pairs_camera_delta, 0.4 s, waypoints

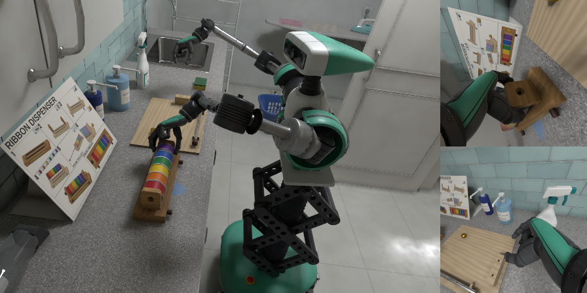R -183 -403 1542, -12 99 -7, -99 -13 -4, 22, tips 15 21 125, 15 73 125, 6 43 74, -10 40 66, -21 39 60. L -199 13 1182, -12 98 -14, 99 13 4, 62, tips 15 -8 124, 24 -87 125, 6 -85 125, -10 -43 56, -22 -42 51. Base. Camera 1725, 13 -80 -59

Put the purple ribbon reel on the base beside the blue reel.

R: position x=+0 y=+1 z=+0 rotation rx=+0.0 ry=-0.2 rz=+0.0 grip=+1 thumb thumb_x=+0 thumb_y=-1 thumb_z=+0 index index_x=+0 index_y=+0 index_z=+0 middle middle_x=+0 middle_y=+0 middle_z=+0 ring ring_x=+0 ring_y=+0 ring_z=+0 little little_x=+0 little_y=+0 little_z=+0 | L: position x=-1 y=+3 z=+2 rotation rx=-0.6 ry=+0.3 rz=+0.2 grip=+1 thumb thumb_x=-1 thumb_y=+1 thumb_z=+0 index index_x=+0 index_y=-1 index_z=+0 middle middle_x=+0 middle_y=-1 middle_z=+0 ring ring_x=+0 ring_y=+0 ring_z=+0 little little_x=+1 little_y=+1 little_z=+1 | base forward=+0 left=+0 turn_left=+0.0
